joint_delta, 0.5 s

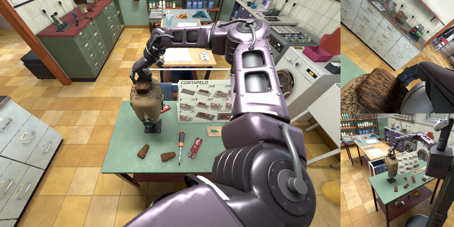R joints 108 51 -118 83 -54 48 141, 560 -205 1275, -2 0 -100, 56 83 -1, 49, tips 11 7 104, 20 70 105, 6 68 105, -9 36 47, -18 35 43. Torso joints 936. Base. Head -35 53. Camera 113 -45 1649, 49 -34 -80, -57 -82 0

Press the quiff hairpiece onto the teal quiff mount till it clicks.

R500500500498499501499523t500488499i500513500m500513500r500499503l501499502 B500500500
